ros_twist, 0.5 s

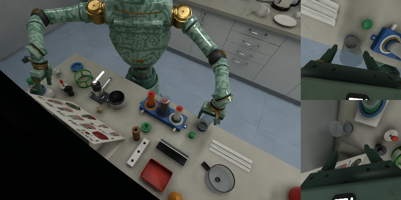R 482 -480 178, 32 -15 -93, -94 0 -33, 80. L 580 407 99, 1 -2 -100, -37 -93 2, 80. Base. Camera 1021 99 898, -57 -1 -82, -5 100 3

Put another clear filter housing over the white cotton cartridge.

right_twist: {linear: {x: 0.000, y: 0.000, z: 0.000}, angular: {x: 0.00, y: 0.00, z: 0.00}}
right_gripper: {position: 0.080}
left_twist: {linear: {x: 0.001, y: 0.000, z: 0.000}, angular: {x: 0.00, y: 0.00, z: 0.00}}
left_gripper: {position: 0.048}
cmd_vel: {linear: {x: 0.000, y: 0.000}, angular: {z: 0.000}}
